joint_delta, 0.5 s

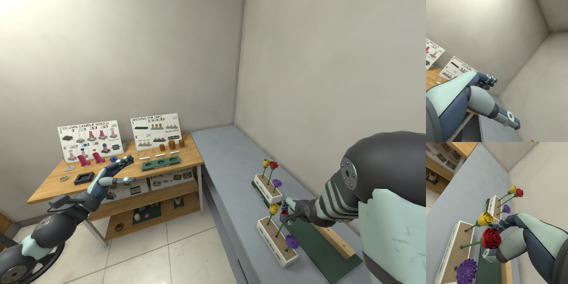R joints 141 -8 -19 123 -19 16 0, 492 -250 225, -1 1 -100, 100 -6 -1, 48, tips 13 10 104, 20 70 106, 5 70 105, -8 36 48. L joints 142 119 47 135 10 7 -16, 456 305 460, 56 -82 9, -81 -57 -14, 81, tips 13 10 103, 18 -89 104, 3 -89 105, -11 -90 102. Torso joints 834. Base. Camera 143 11 770, 84 8 -53, 10 -100 0

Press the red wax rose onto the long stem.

R603487492560489528482529t500486501i500514500m500515500r500497507 L499501501501500500500500 B500500500
